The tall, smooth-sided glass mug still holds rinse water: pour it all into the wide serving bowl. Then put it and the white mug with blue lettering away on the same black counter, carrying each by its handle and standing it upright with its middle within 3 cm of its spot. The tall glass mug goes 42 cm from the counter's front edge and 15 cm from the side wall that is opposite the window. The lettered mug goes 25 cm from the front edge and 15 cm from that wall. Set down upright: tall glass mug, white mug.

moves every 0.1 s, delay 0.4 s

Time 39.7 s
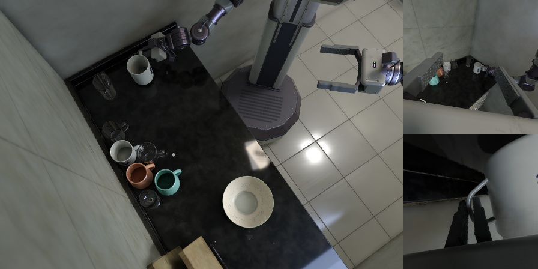C573 R430809433414551496504500400011e537761478 L580683348403516520522511597104e696705359

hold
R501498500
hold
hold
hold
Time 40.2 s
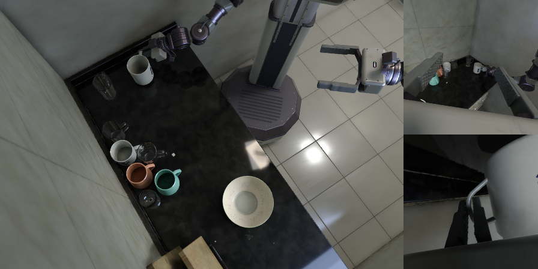C573 R430809432414551496504500400011e538761478 L580683348403516520522511597104e696705359

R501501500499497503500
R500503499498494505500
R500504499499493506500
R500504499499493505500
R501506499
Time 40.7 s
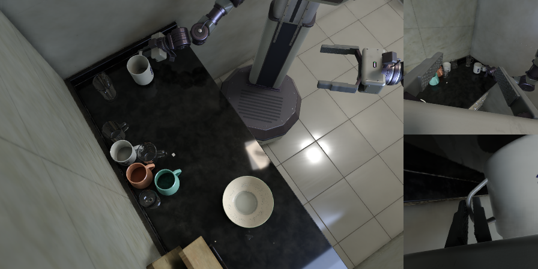C573 R430809432414550496505500400011e538761478 L580683348403516520522511597104e696705359

R501509501
R501506500
hold
R502501500
hold
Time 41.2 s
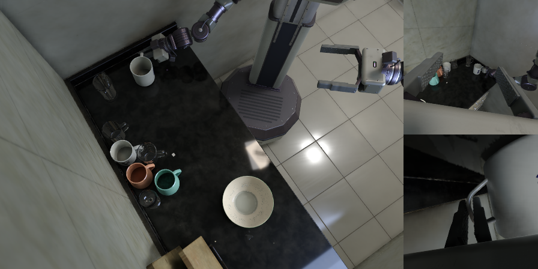C573 R430812432411544487514500401011e537760482 L580683349403516520522512597104e696705359

hold
R500499501499500500500
hold
hold
hold
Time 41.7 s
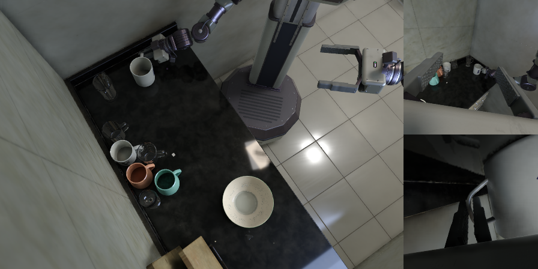C573 R430813432411543487514500401011e537760481 L580683349403516520522512597104e696705359

hold
hold
hold
hold
R500499501500500500512
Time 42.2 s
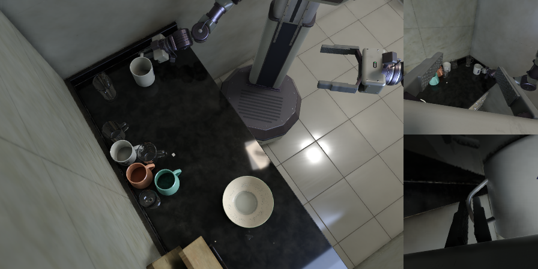C573 R430813432411543487514500401011e537760481 L580683348403516520522511597104e696705359

hold
R501500501
hold
R502500501
R509497502
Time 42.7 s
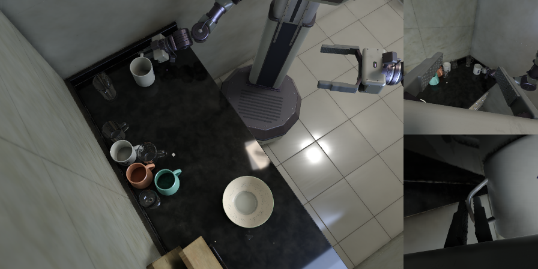C573 R430813432411543487514500401015e537760481 L580683348403516520522511597104e696705359

R517493503501499500500
R524488504
R527483505500500499540
R532475506500500498540
R533466505501499496540
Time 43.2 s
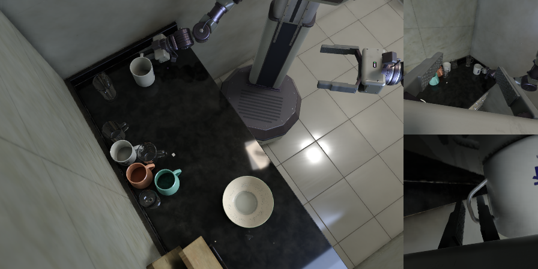C573 R432813432411544487514500401023e538760481 L580683348403516520522511597104e696705359

R529462505502498495539
R522461504502497495500
R514468503502497495500
R508477502
R503489501501499498500
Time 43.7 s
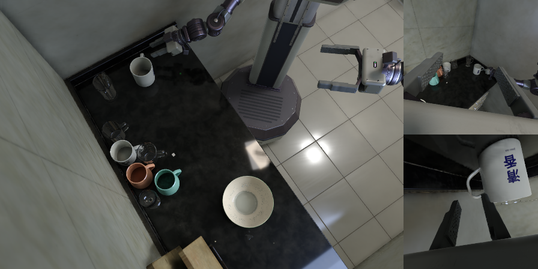C573 R447801434413547486516501401043e550757489 L580683348403515520522512597104e696705359

R501496501
hold
hold
hold
hold
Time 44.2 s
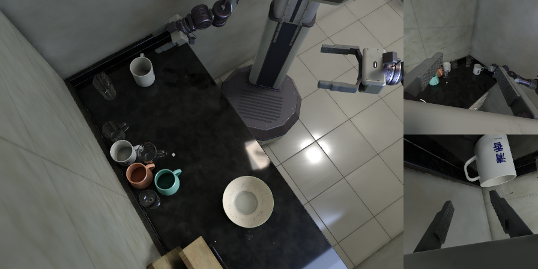C573 R453789434417553485519502402069e555754494 L580683348403516520522511597104e696705359

hold
R499501501
hold
hold
hold
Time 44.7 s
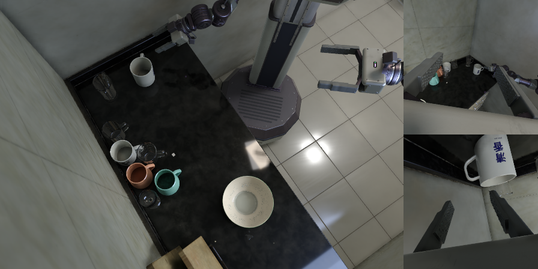C573 R453789434417553485519502402069e554754494 L580683348403516520522512597104e696705359

hold
hold
hold
hold
hold
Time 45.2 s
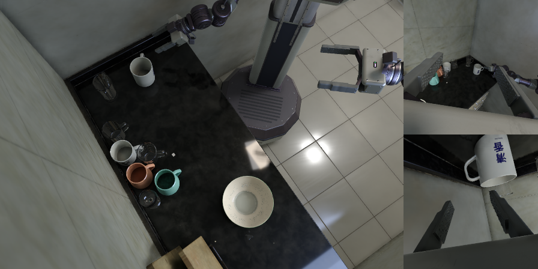C573 R453789434417553485519502402069e554754494 L580683348403516520522511597104e696705359

R500500502
hold
hold
hold
hold
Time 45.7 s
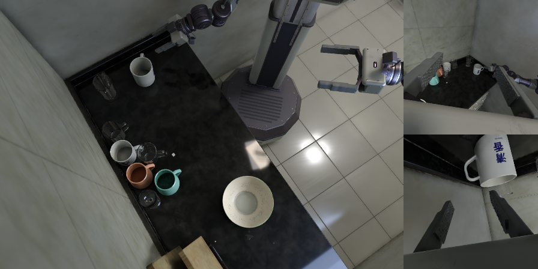C573 R453789434417553485519502402069e554754494 L580683348403516520522511597104e696705359

hold
hold
hold
hold
hold
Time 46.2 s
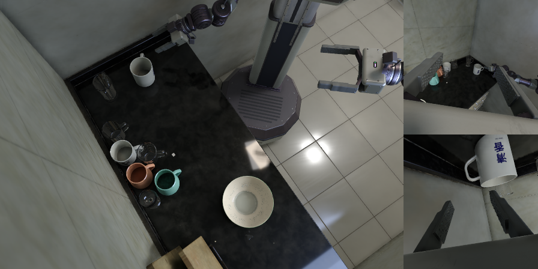C573 R453789435417553485519502402069e554753495 L580683348403516520522511597104e696705359

done
